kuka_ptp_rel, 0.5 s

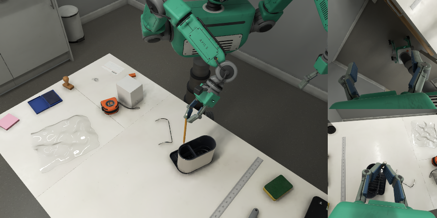R joints 142 3 33 95 -68 -76 134, 560 -239 281, 27 -62 -73, -95 -30 -10, 8. L joints 158 1 -1 96 0 -62 -2, 503 304 306, 0 0 -100, 0 -100 0, 116. Torso joints 342. Base. Camera 1159 -462 1039, -65 14 -75, 19 98 1

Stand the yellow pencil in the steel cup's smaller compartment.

R: PTP_REL {A1 -1.75, A2 -4.51, A3 -0.64, A4 -3.38, A5 -0.37, A6 -1.89, A7 1.63}
R: GRIP(0.5)
L: PTP_REL {A1 0.01, A2 -0.07, A3 0.04, A4 0.04, A5 0.02, A6 0.03, A7 0.05}
